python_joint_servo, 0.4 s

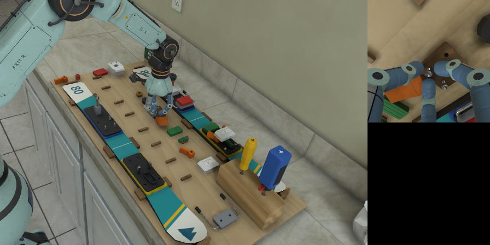R joints -2 31 90 0 51 -12, 530 21 38, 0 0 -100, 97 25 0, 16, tips 0 -16 147, 14 8 147, -14 8 147. Torso joints 279. Base. Camera -33 -741 750, 53 58 -62, 80 -59 13
arm.servo_j([-0.039, 0.543, 1.579, -0.004, 0.888, -0.207])
arm.gripper.move(0.016)
arm.move_thumb(0.000, -0.016, 0.147)
arm.move_index(0.014, 0.008, 0.147)
arm.move_middle(-0.014, 0.008, 0.147)
torso.move(0.279)
base.move(0.000, 0.000, 0.000)

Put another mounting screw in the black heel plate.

arm.gripper.move(0.004)
arm.move_thumb(0.000, -0.009, 0.147)
arm.move_index(0.009, 0.005, 0.147)
arm.move_middle(-0.009, 0.005, 0.147)
